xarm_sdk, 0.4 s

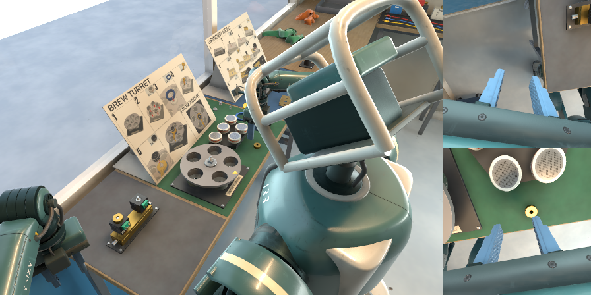R 400 -361 90, 0 1 -100, 20 -98 -1, 47. L 391 340 171, 0 1 -100, -26 -97 -1, 40. Base. Camera -30 390 761, 46 -60 -66, -79 -61 0
right.set_servo_cartesian([399.7, -360.5, 89.6, -179.7, -0.3, 11.7])
right.set_gripper_position(360)
left.set_servo_cartesian([391.1, 340.5, 170.8, -179.5, -0.1, -15.0])
left.set_gripper_position(312)
base.move(0.0, 0.0, 0.0)

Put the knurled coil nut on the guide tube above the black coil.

right.set_servo_cartesian([394.4, -386.4, 49.2, -179.9, 0.2, 11.7])
right.set_gripper_position(358)
left.set_servo_cartesian([391.5, 340.5, 170.5, -179.4, -0.1, -15.0])
base.move(-0.1, -0.1, 0.0)
